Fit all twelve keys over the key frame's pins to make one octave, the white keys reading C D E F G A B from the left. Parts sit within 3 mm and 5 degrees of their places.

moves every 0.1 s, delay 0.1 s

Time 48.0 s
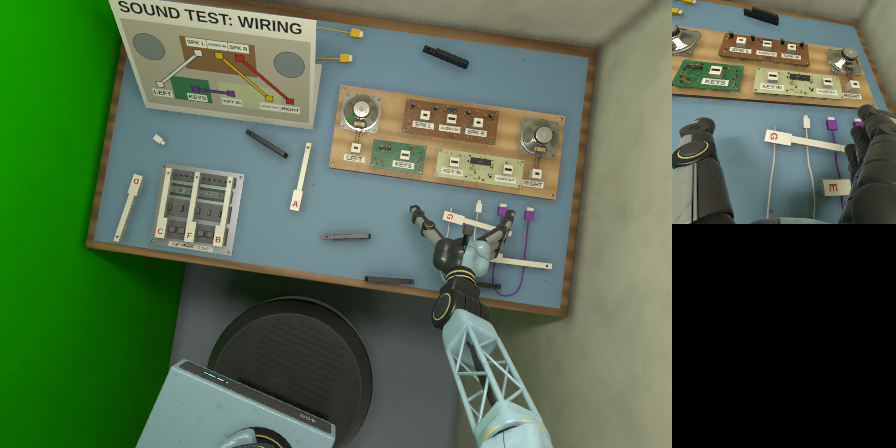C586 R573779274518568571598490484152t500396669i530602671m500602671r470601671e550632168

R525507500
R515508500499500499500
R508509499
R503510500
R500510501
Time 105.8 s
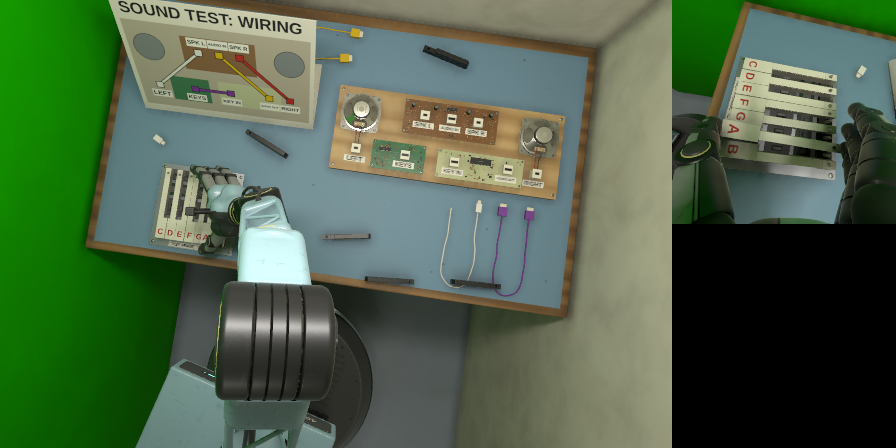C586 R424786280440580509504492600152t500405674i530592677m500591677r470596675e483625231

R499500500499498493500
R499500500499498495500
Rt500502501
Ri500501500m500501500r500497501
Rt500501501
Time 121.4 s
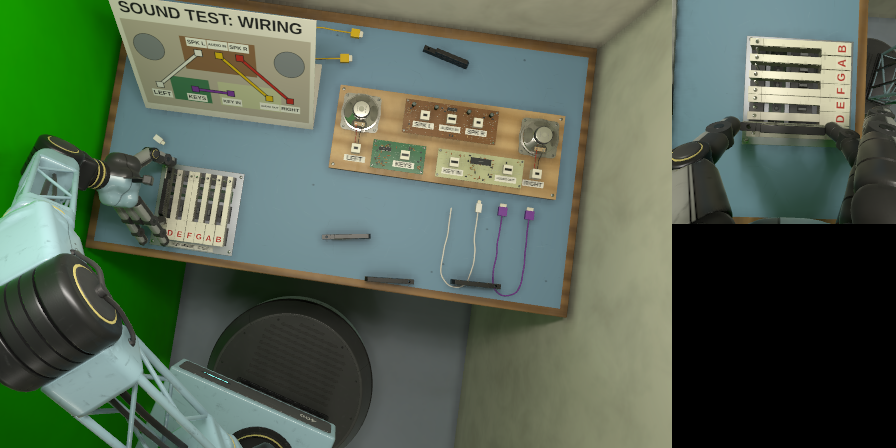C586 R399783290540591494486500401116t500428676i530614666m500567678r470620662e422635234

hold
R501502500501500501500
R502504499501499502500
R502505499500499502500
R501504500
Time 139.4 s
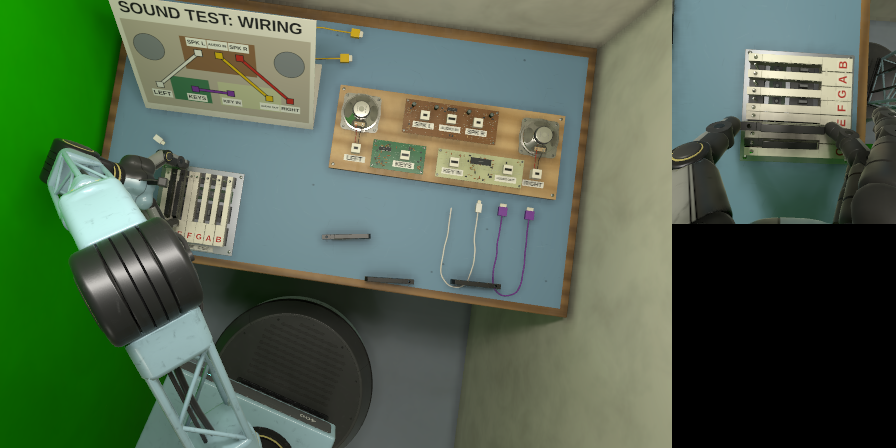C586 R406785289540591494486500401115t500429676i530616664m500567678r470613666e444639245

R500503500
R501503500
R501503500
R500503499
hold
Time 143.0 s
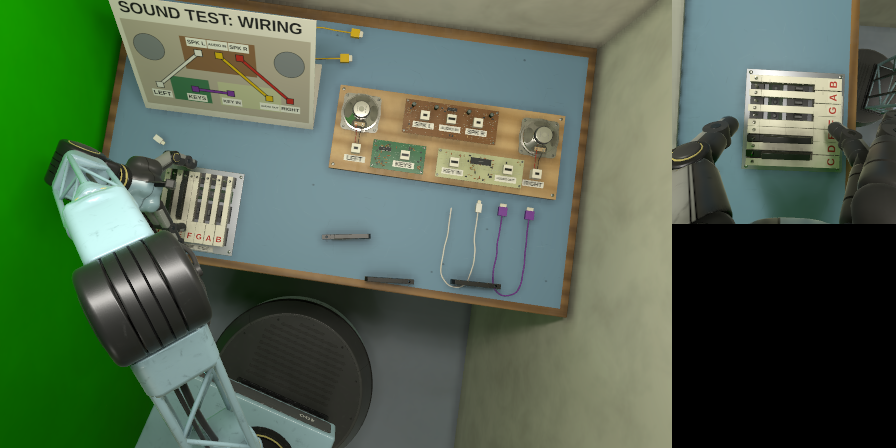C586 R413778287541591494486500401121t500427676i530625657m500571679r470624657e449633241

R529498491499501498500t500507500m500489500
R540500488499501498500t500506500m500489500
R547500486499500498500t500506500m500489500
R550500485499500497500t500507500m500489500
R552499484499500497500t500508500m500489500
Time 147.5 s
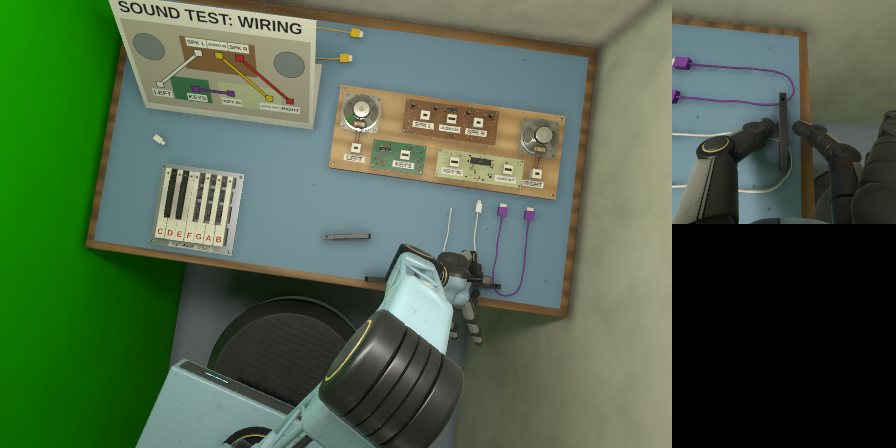C586 R582791236565574486485495401023t500476676i530625657m500522678r470624657e514629220

hold
hold
Rt500503500m500497500
Rt500505500m500495500
Rt500505500
Rt500505500m500495500
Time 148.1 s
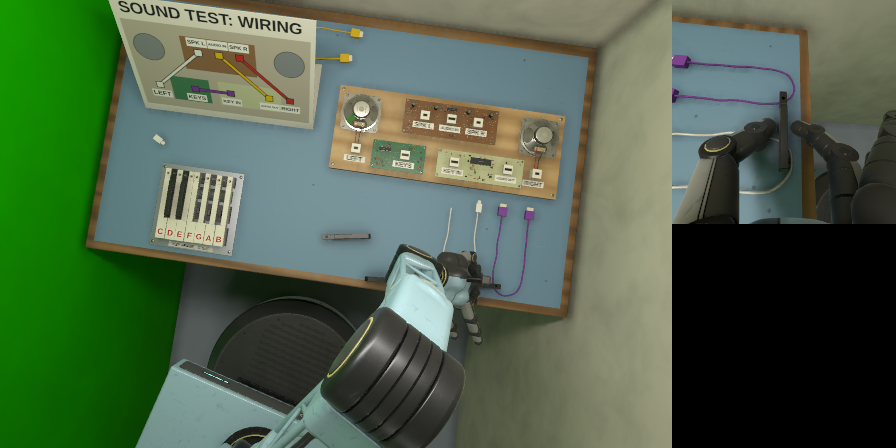C586 R582792236565574486485495401017t500479676i530625657m500519678r470624657e515630221

Rt500505500m500495500
Rt500505500m500495500
Rt500505500m500495500
Rt500501499i500499501m500497498r500499501
R500497500i500497502m500497498r500496504
R500492500i500496503r500494505
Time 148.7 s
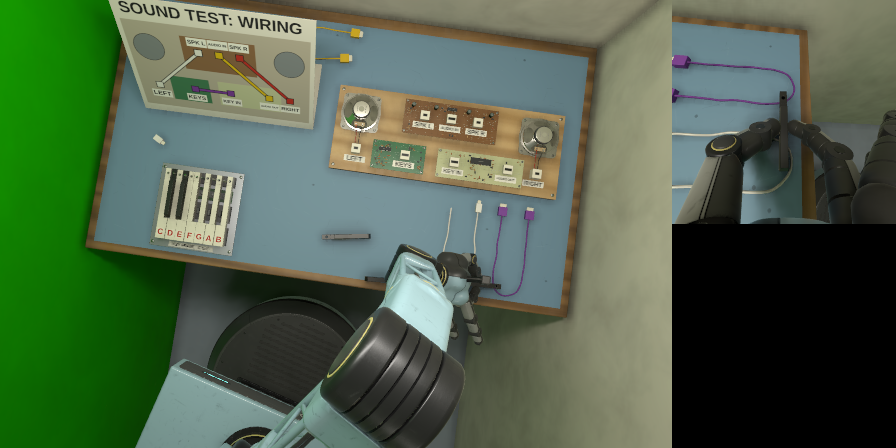C586 R582792236565574486485495401008t500484676i530625657m500514679r470624657e515629220

R499487500i500496503m500498499
R498484500i500495504r500498502
R492482502500498500500i500495504r500497502
R482479505500495500500
R468481509500492499500r500499501
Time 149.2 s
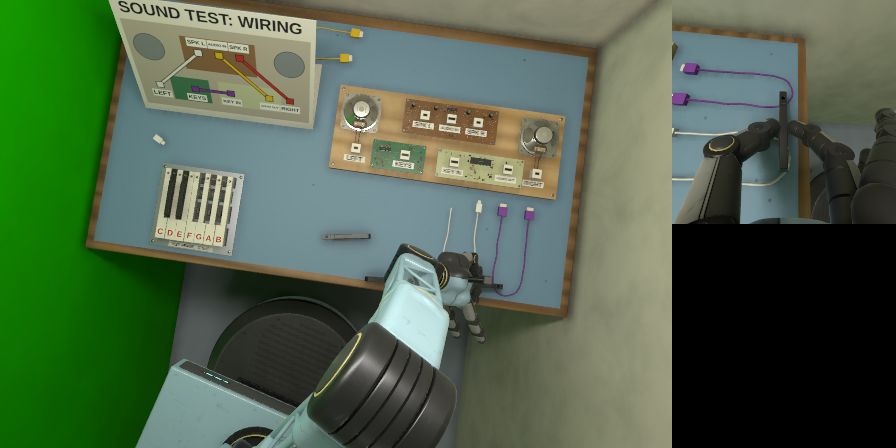C586 R580785237566574487487495401008t500483676i530618663m500514678r470618662e511624216

R456487513500488499500r500499500
R449494516499486500500
R448498518499486500500
R449500521500486500500
R450501524500486501500
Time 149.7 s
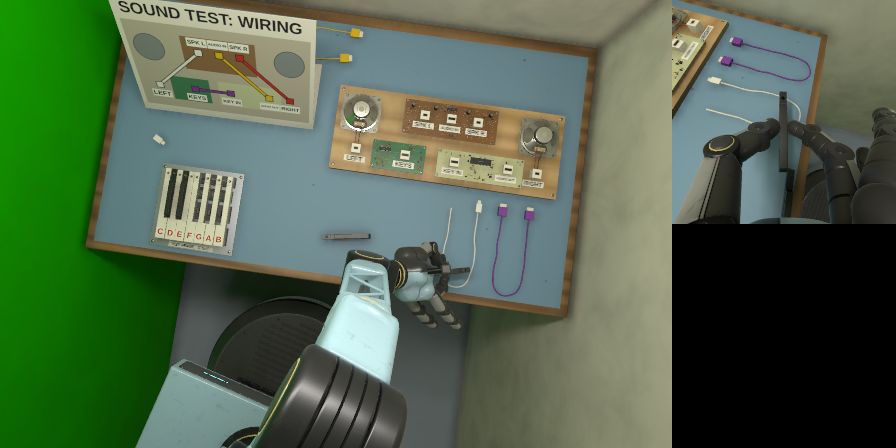C586 R557779244567574502508494401008t500483676i530616664m500514678r470615664e498617214

R451500525500486501500
R452499526500486500500
R451500526500487500500
R450500525500487501500
R450500522501487501500e485500505
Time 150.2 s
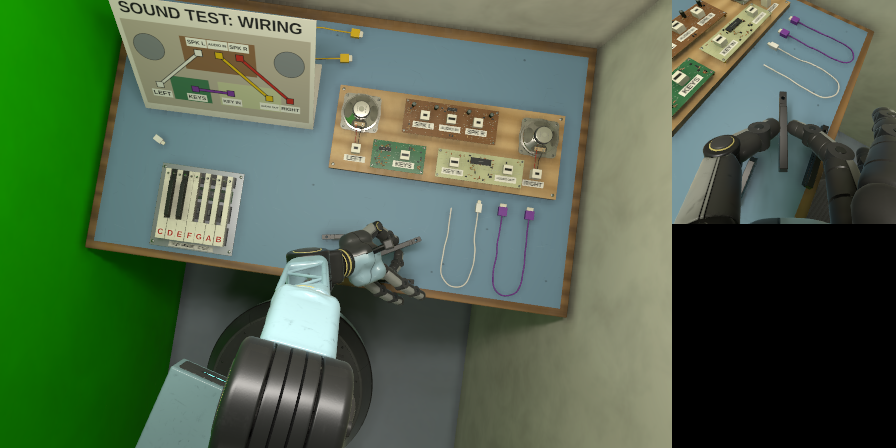C586 R530779258565574519534494406008t500483676i530616664m500514678r470615664e487616217

R449500519501486500500
R448501517500486500500
R447500516500487501500
R447500515500487501500
R448500514500486500500
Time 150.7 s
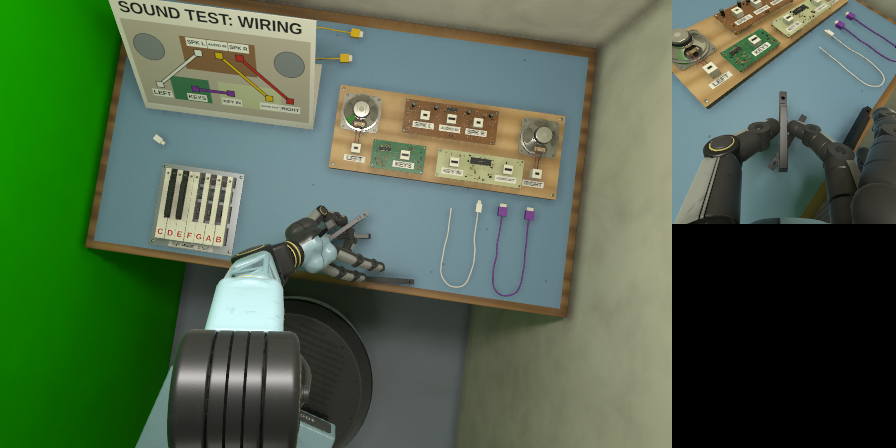C586 R501779269558574534556495417008t500483676i530616664m500514678r470615664e477616220

R447500514500486500500
R447500513500487501500
R447500512500486501500
R446500511500486501500
R446500509500485501500
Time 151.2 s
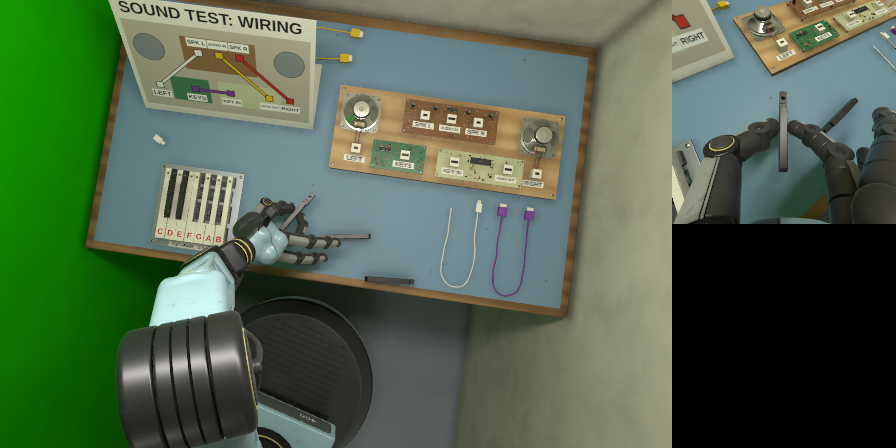C586 R472779277547574547575494434008t500483676i530616664m500514678r470615664e466617223

R445500507500485501500
R446500506501484500500
R446500504501484500500
R448500504500484501500
R451499505500485501500
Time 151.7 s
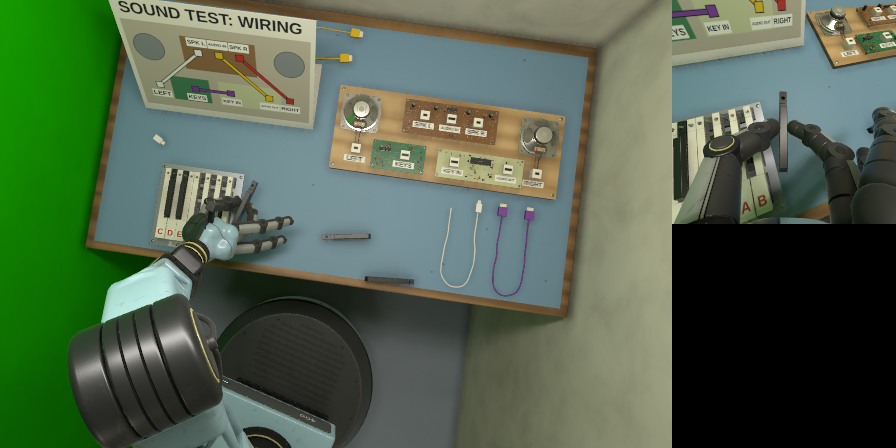C586 R442779281532574559590494458008t500483676i530616664m500514678r470615664e455618226

R458500507500487501500
R466500507500490501500
R475500507500493501500
R484500505500495500500
R489503503500496500500
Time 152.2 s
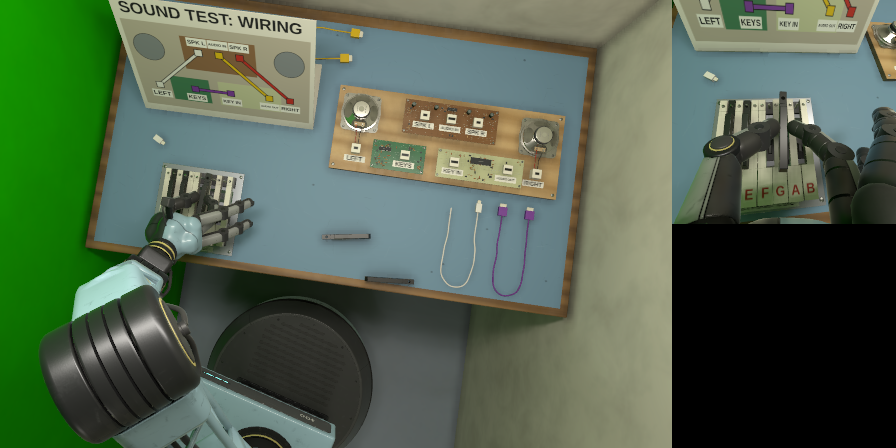C586 R421779284519574564597495477008t500483676i530616664m500514678r470615664e449620227

R492505502500497501500
R495505502
R498503501
hold
hold
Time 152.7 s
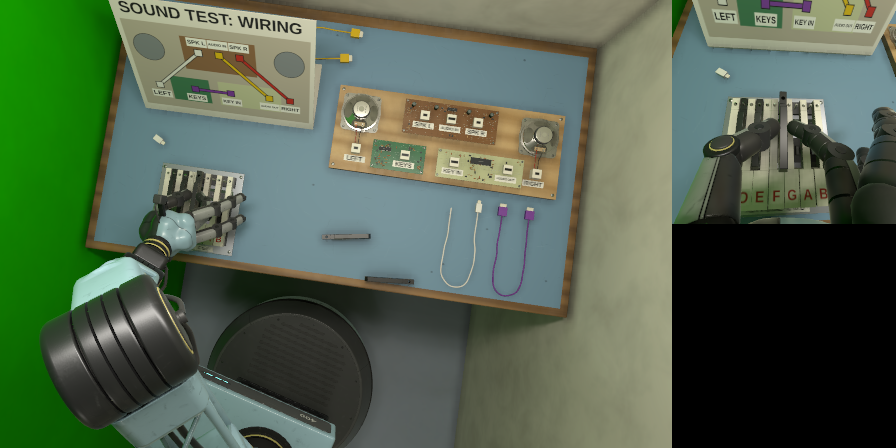C586 R417781286516575565598495482008t500483676i530616664m500514678r470615664e448622229

hold
R500501500499499499500
R501503500
R501504500
R501504500
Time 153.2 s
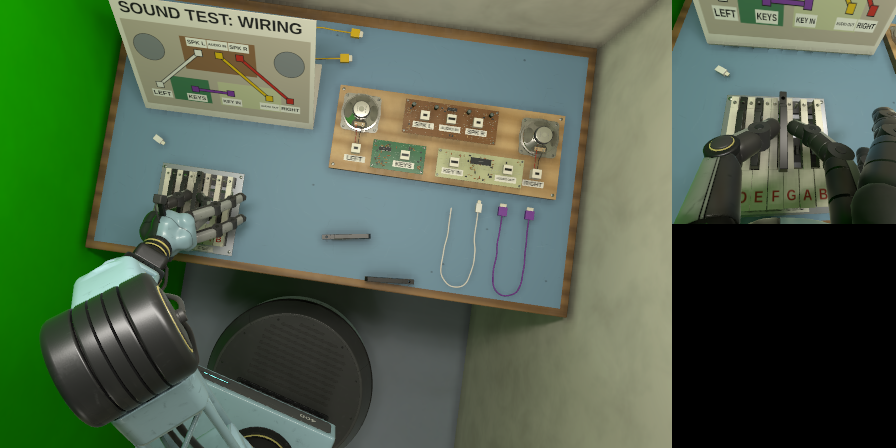C586 R417782286516575564598494482008t500483676i530616664m500514678r470615664e448623230

R500503500
R500503500
R500504499
R500505499
R500506500
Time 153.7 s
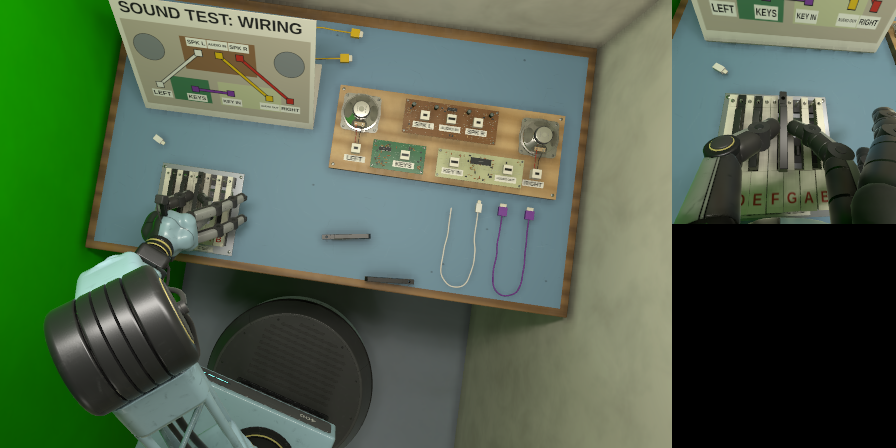C586 R417784286516575564598494482008t500483676i530616664m500514678r470615664e447624232

R500505500
R500504500
R500503500
hold
hold
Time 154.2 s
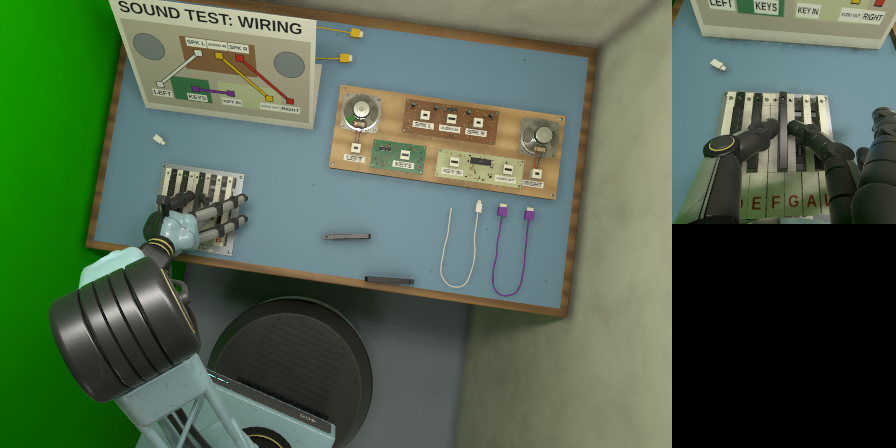C586 R417787286516575564598494482008t500483676i530616664m500514678r470615664e447627234

hold
hold
Rt500501500m500499500
Rt500499500m500501500
hold
Rt500499500m500501500
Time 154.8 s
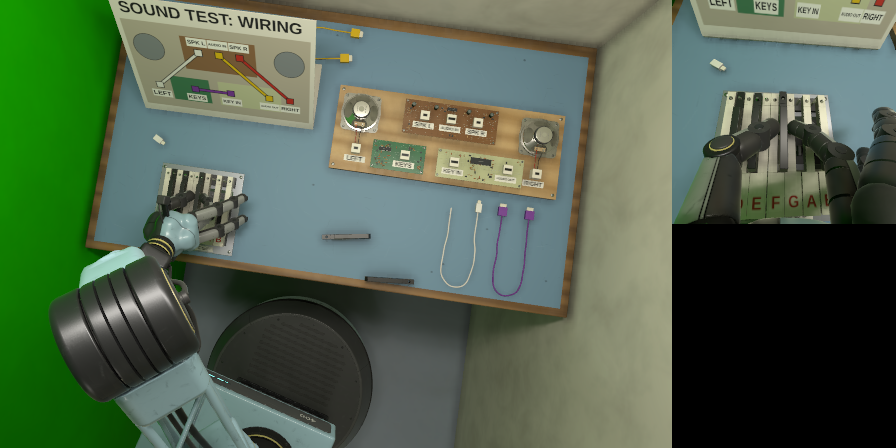C586 R417787286516575564598494482010t500482676i530616664m500515678r470615664e447627234

Rt500498500m500501500
Rm500502500
Ri500503497m500502500r500504497
Ri500506495m500502500r500507495
Ri500507495
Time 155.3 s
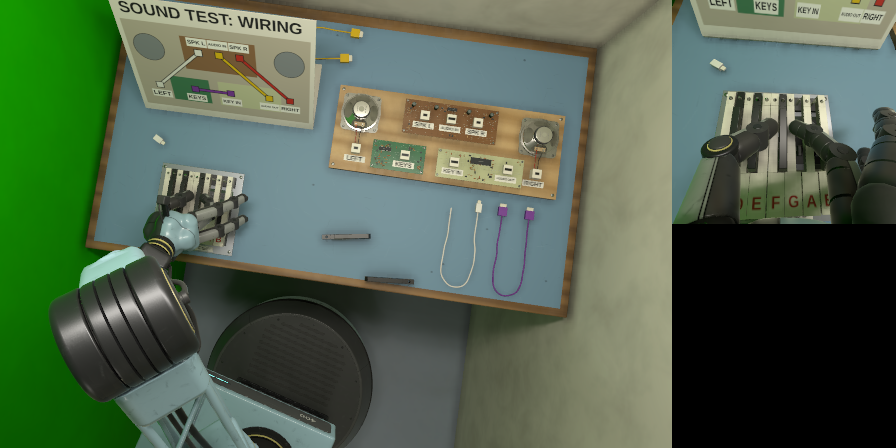C586 R417787286516575564598494482014t500480676i530617663m500517678r470617663e447627234

Ri500505496r500505496
Ri500502498r500503497
R500499499i500500499r500503498
R501495499500501500500i500503497
R503490499i500503497
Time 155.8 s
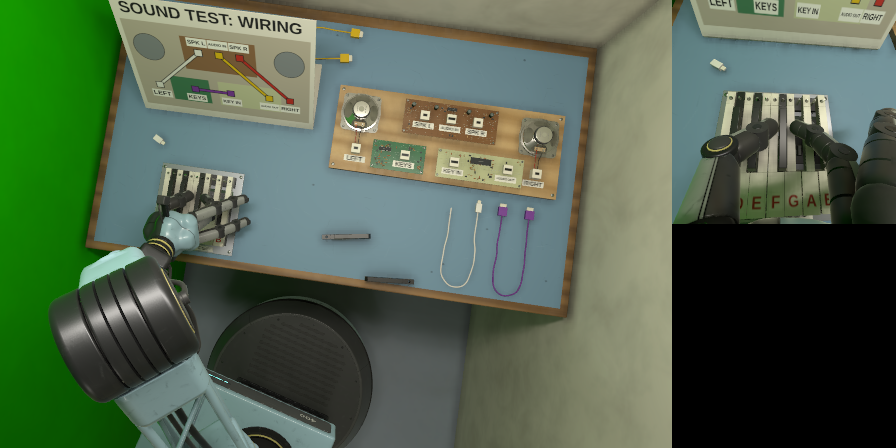C586 R417786286516575564598494482015t500480676i530619662m500518678r470625657e447626234

R506489497499502500500i500503497
R511491495499504500500i500503497
R521495491500508500500i500507494
R530497488500512500500
R539498484500515500500i500507493
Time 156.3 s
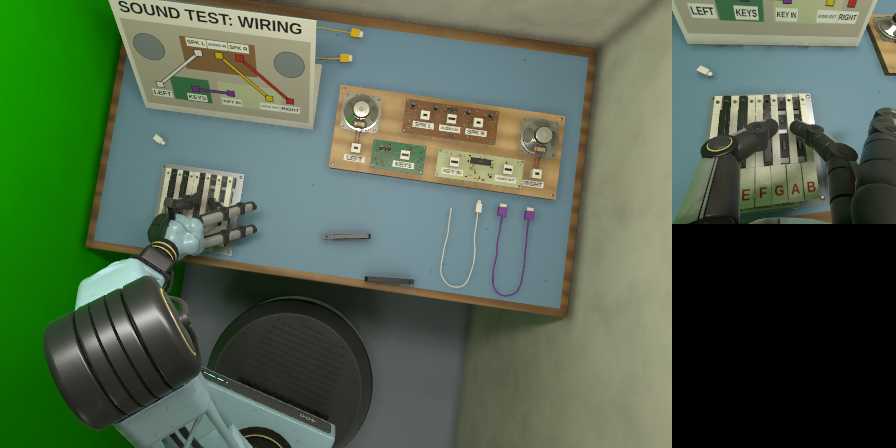C586 R424782283522575562596494473015t500480676i530620661m500518678r470625657e449622229

R546499481499518500500i500503497
R548500482499520500500
R548500484500520500500
R547500486500520499500i500504496
R547500487499519499500
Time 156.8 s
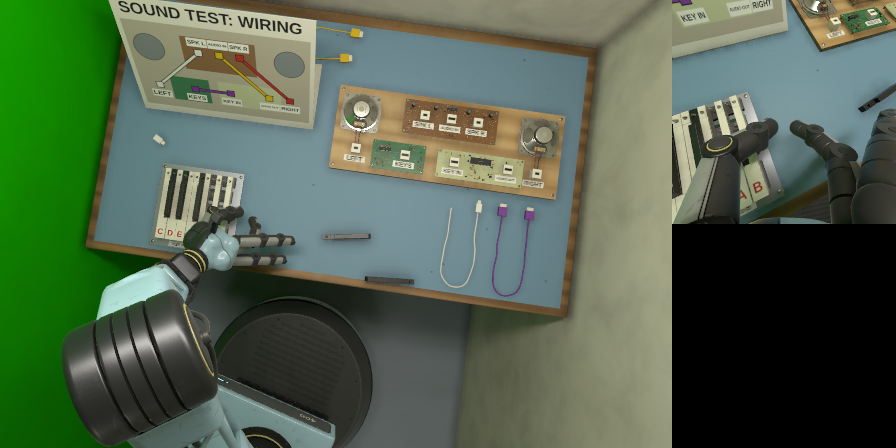C586 R449782273540576551582495443015t500480676i530622659m500518678r470625657e454619226

R548500487499519500500
R549500486499520500500i500503497e520498498
R550500484499520500500
R551500483499519500500
R551499481500519500500i500503497
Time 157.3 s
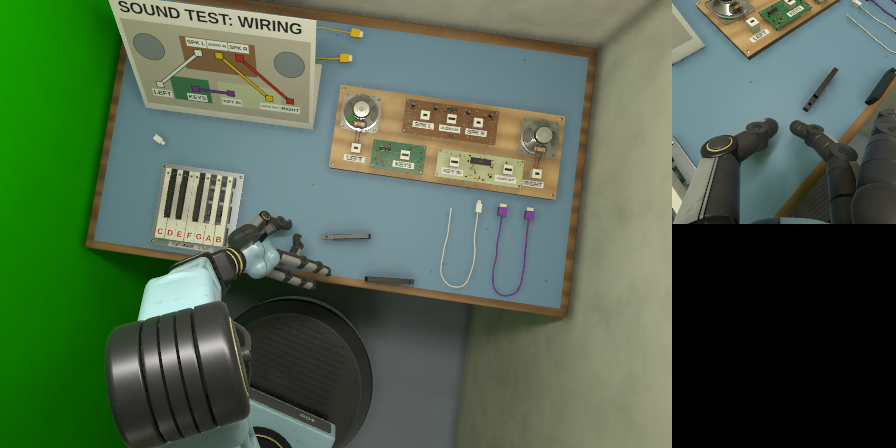C586 R476782265555577532556495417015t500480676i530621660m500518678r470625657e464618225

R551499481500519500500
R551500480499519500500
R551500479499519500500
R550500477500519500500i500503497
R548500476500518500500
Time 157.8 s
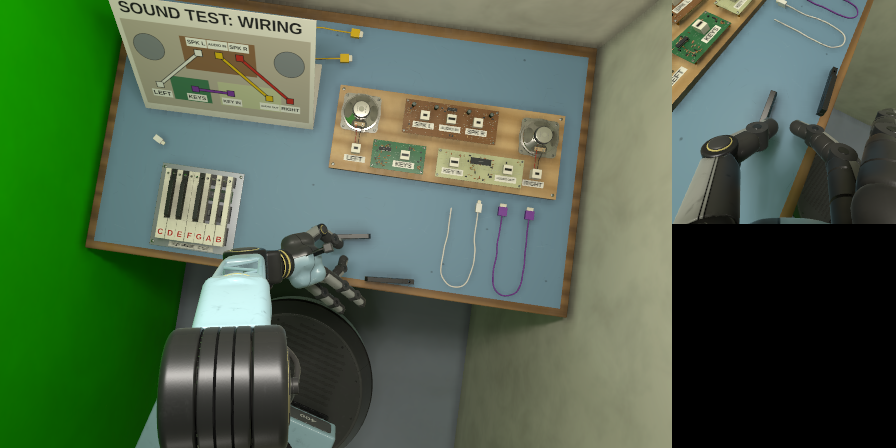C586 R504782253562577511524495403015t500480676i530621661m500518678r470625657e475616221

R544500475499516499500
R539499476499515500500i500503497
R531500480500512500500
R525500485500510500500i500503497
R517501490500507499500i500503497
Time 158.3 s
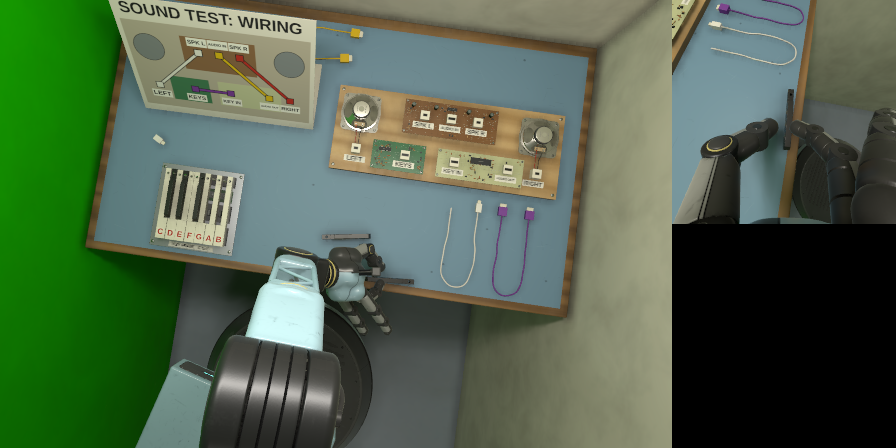C586 R525782241563578494497495400015t500480676i530618663m500518678r470625657e485615218

R512502494500505499500i500503497
R508505497500503500500i500503497
R505507498500502500500i500505496
R502505499
R500502500
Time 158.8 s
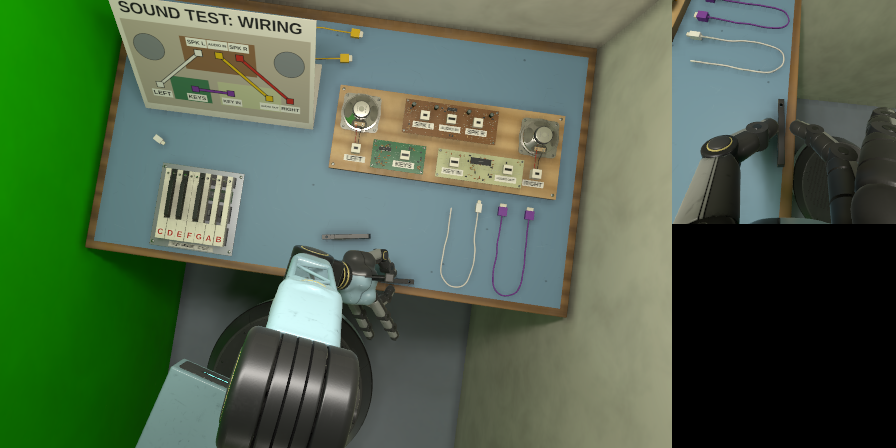C586 R530784238562578489489495401015t500480676i530618663m500518678r470625657e489617219

R500500500i500505495
Ri500504496
R500501500t500498500i500504496m500502500
R499505501t500496500i500503497m500504500
R498509502t500496500
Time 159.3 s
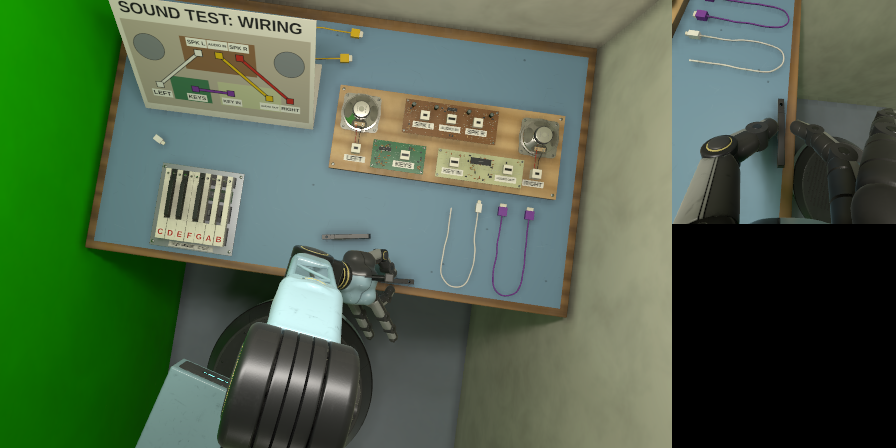C586 R530785238562577489489495401017t500479676i530620661m500519678r470625657e489618220

R499513501
R500514500i500503497
R500512500i500503497
R500509500i500503497
R500504499i500507494
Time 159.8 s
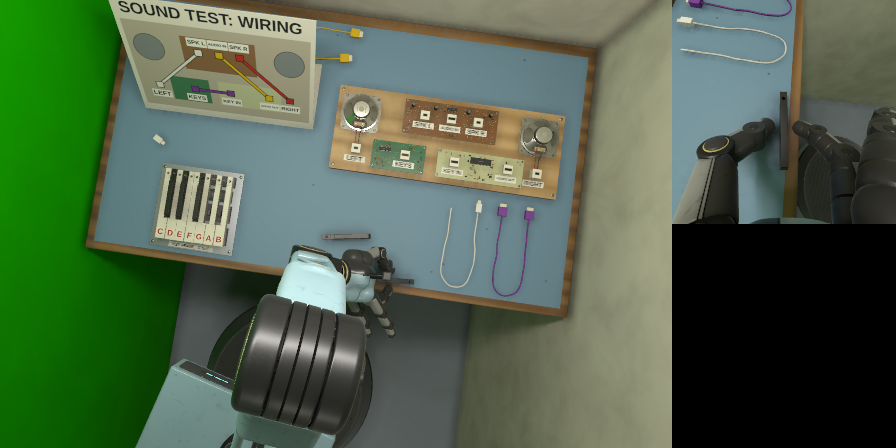C586 R530791239562577489490495401023t500476676i530618663m500522678r470625657e491623226

R500501499
Ri500508493
Ri500503497
Rt500502500m500498500
Rt500505500m500495500
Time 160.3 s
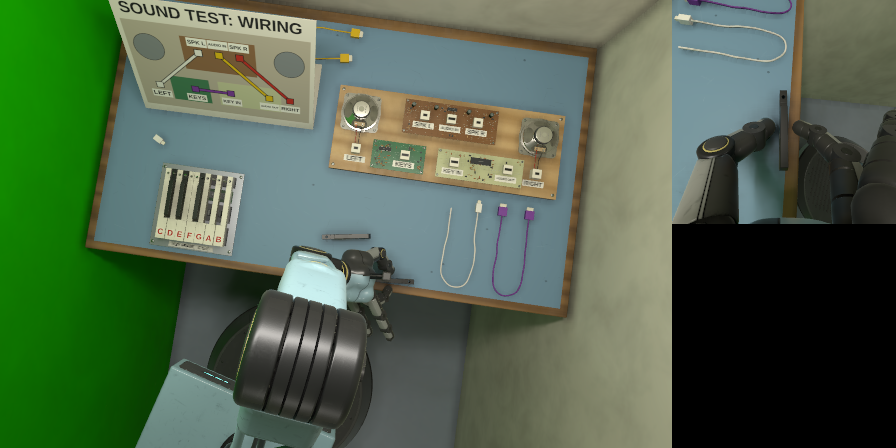C586 R530792238562577489490495401023t500476676i530625657m500522678r470625657e491624227

hold
Rt500505500m500495500
Rt500505500m500495500
Rt500505500m500495500
Rt500505500m500495500
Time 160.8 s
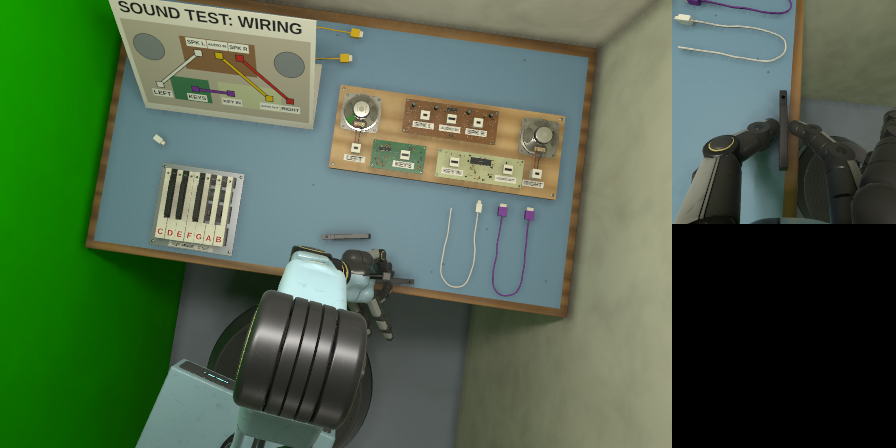C586 R530792238562577489490495401009t500483676i530625657m500515678r470625657e491624227

Rt500501500i500499501m500497499
R500499500t500501499i500496504m500497498r500497502
R500495500i500494505r500496503
R500489500r500497503
R499485500
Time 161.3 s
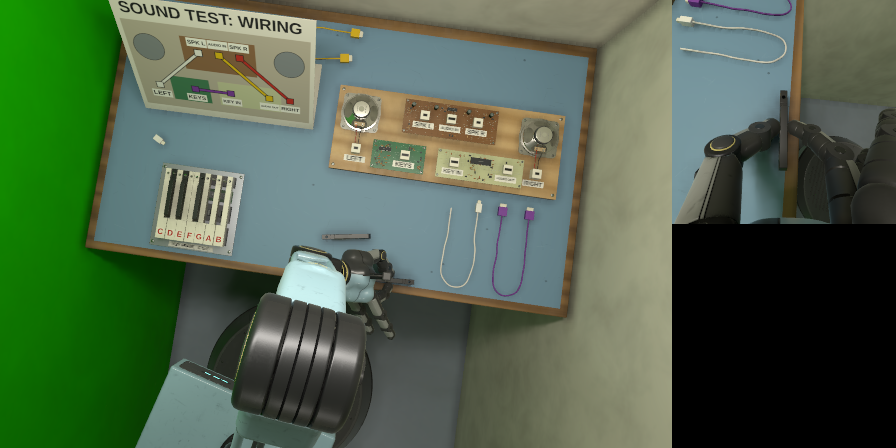C586 R530790238562577489490495401008t500483676i530620661m500514678r470618663e491623226

R497484501500499500500i500497502r500502498
R489482506499495500500
R478480513500490500500
R467484522500486500500
R461490528500483500500
